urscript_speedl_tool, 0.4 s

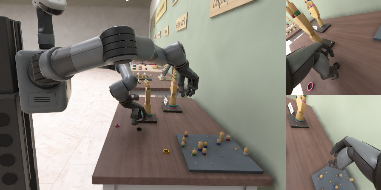R 210 211 949, 0 100 1, 81 -1 59, 22, tips 17 27 123, 25 66 125, 6 66 124, -13 40 67. L -6 384 986, 18 98 -10, -48 0 -88, 18, tips 17 -23 107, 26 -70 109, 6 -44 75, -13 -40 67. Base. Camera 1156, 1 23 97, 100 -3 0

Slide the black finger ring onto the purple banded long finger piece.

speedl(in_tool([0.000, 0.000, 0.000, 0.00, 0.00, 0.00]), a=5) # right
rq_move(196) # right
set_thumb([0.000, 0.000, 0.000]) # right
set_index([0.000, 0.000, 0.000]) # right
set_middle([0.000, 0.000, 0.000]) # right
set_ring([0.000, 0.000, 0.000]) # right
speedl(in_tool([-0.011, 0.006, 0.021, 0.00, 0.00, 0.00]), a=5) # left
rq_move(209) # left
set_thumb([0.000, 0.000, 0.000]) # left
set_index([0.000, 0.000, 0.000]) # left
set_middle([0.000, 0.000, 0.000]) # left
set_ring([0.000, 0.000, 0.000]) # left
set_base([0.000, 0.000, 0.000])
